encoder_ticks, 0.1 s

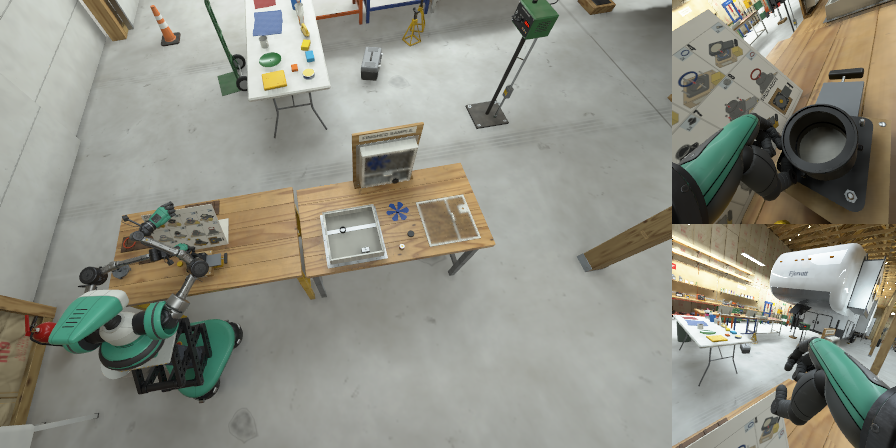R joints 107 39 -39 99 12 -112 68, 600 -317 422, 67 -17 -73, 38 -76 53, 13, tips 17 27 106, 17 67 108, 7 44 74, -10 40 66, -22 39 59. L joints 114 -4 -92 81 79 -55 50, 476 -259 68, -10 -13 -99, -72 69 -2, 5, tips 19 -32 106, 18 -61 108, 6 -43 74, -10 -40 66, -21 -39 60. Torso joints 153. Base. Camera -327 -1144 1757, 45 -1 -89, -16 -99 -7
3263,2487,1602,3171,2183,779,2817,13,17,27,106,17,67,108,7,44,74,-10,40,66,-22,39,59,3345,2008,997,2964,2946,1425,2616,5,19,-32,106,18,-61,108,6,-43,74,-10,-40,66,-21,-39,60,153,0,0,2048

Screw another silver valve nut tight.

3263,2485,1600,3168,2182,780,2818,13,17,28,107,17,67,108,7,44,74,-10,41,66,-21,40,59,3340,2021,998,2966,2948,1427,2604,4,17,-33,106,18,-61,108,6,-43,74,-10,-40,66,-21,-39,60,153,0,0,2048
